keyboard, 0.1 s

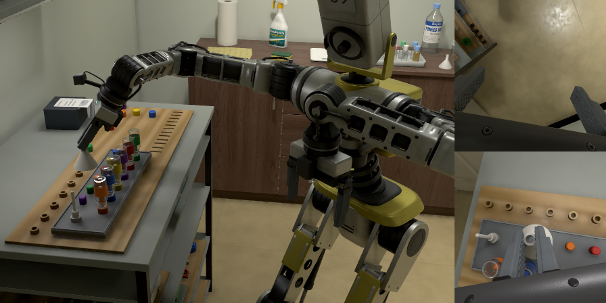R -341 561 1165, -55 82 -13, -23 -1 97, 14. L 174 547 868, 0 100 0, 63 0 -78, 110. Base. Camera 1607, 0 45 90, 100 -1 0

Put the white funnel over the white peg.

R> a1 r4 s23 q2 x3
